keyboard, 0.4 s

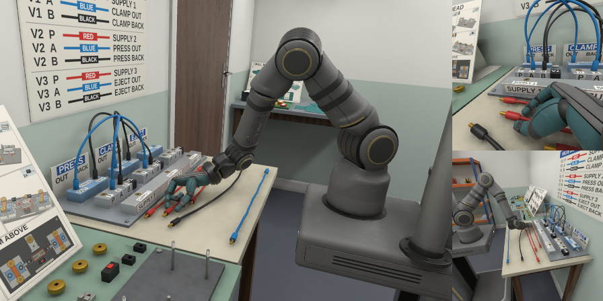R -102 391 726, -30 64 -71, -93 -3 36, 6, tips 14 27 104, 13 53 105, 6 36 63. Base. Camera 402, 2 31 95, 100 -7 0

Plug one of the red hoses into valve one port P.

> a1 f2 s1 x6 thumb 0 4 0 index 1 -5 0
